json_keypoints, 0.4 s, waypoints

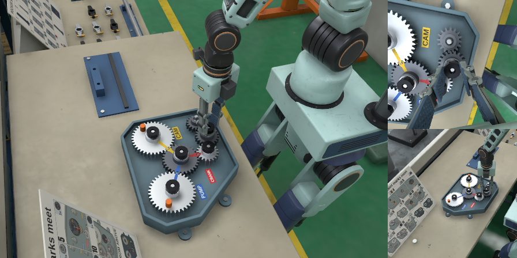R 299 -32 101, 0 0 -100, -91 -41 1, 31. Base. Camera 605 551 828, -27 -60 -75, -94 34 7
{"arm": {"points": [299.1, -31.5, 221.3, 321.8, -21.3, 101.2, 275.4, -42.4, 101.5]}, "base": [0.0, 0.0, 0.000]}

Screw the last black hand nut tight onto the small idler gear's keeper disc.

{"arm": {"points": [298.9, -31.5, 221.4, 328.7, -18.1, 101.3, 268.5, -45.6, 101.5]}}
